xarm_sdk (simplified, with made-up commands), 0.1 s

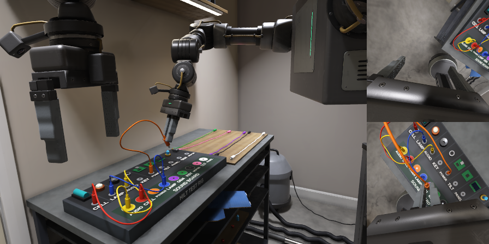R 515 -6 177, 25 27 -93, 73 -69 0, 11. L 490 400 285, 0 0 -100, 0 -100 0, 110. Base. Camera 276 676 364, 26 -95 -19, -97 -25 -5
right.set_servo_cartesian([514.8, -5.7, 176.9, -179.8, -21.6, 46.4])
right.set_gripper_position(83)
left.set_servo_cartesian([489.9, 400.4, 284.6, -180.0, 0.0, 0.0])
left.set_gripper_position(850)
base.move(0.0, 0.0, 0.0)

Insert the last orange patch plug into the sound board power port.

right.set_servo_cartesian([523.2, 46.9, 149.8, -179.8, -31.1, 42.1])
right.set_gripper_position(0)
left.set_servo_cartesian([490.0, 400.7, 284.3, -180.0, 0.0, 0.0])
